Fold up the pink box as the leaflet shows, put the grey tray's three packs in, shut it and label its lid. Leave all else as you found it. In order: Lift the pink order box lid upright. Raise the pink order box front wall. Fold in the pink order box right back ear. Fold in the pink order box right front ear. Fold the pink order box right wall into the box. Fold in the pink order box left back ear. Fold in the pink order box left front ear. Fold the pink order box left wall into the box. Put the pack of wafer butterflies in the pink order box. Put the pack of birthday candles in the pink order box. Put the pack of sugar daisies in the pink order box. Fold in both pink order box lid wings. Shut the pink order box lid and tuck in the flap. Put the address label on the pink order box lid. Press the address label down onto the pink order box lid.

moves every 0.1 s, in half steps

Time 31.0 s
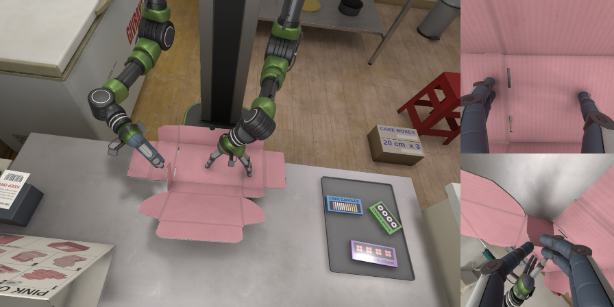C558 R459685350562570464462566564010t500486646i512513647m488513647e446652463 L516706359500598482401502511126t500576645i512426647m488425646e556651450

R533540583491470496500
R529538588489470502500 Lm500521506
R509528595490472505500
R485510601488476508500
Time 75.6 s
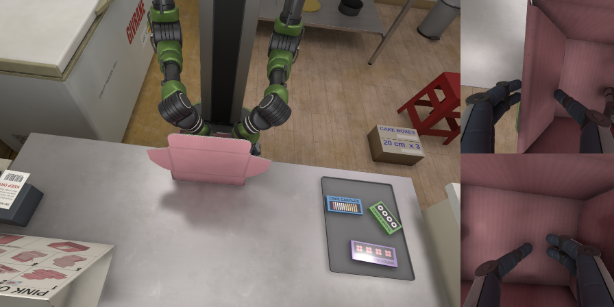C558 R488706368496598479402493484021t500484643i512522647m488522645e456652461 L527701369500599486400500503051t500536646i512468647m488468647e560653461

hold
Lt500493499i500506499m500506499
L504502500t500494499
Li500504500
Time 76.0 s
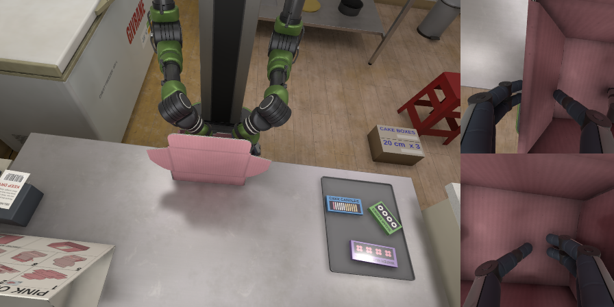C558 R488706368496598479402493484021t500484643i512522647m488522645e456652461 L527702369500599486400500503044t500534645i512473646m488473646e560653461

L507500498t500495499i500504500m500504500
L507500498t500495500
L509500499t500495500m500503500
Lt500494500i500502500m500502500
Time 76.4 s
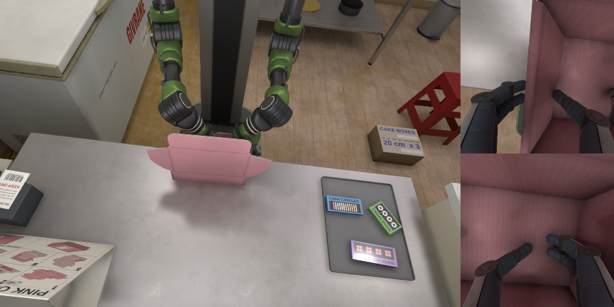C558 R488706368496598479402493484021t500484643i512522647m488522645e456652461 L528702369500599486400500503039t500532645i512476646m488476646e560653461

L508498501t500494499i500502500m500502500
L509498499t500494499i500503500m500502500
Lt500494499m500503500
L509500499i500502500
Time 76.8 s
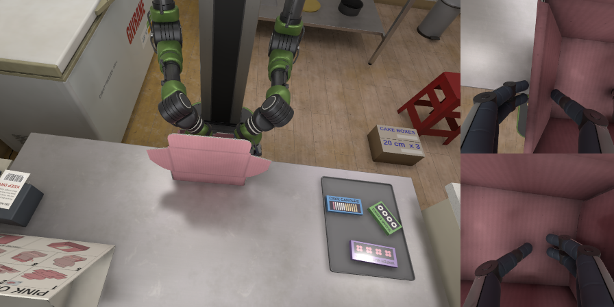C558 R488706368496598479402493484021t500484643i512522647m488522645e456652461 L529702369500599486400500503034t500529645i512479646m488479646e561653461

Lt500495499i500502500m500502500
L506500500t500495499i500502500m500502500
L506498500t500494499i500502500m500502500
Li500502500
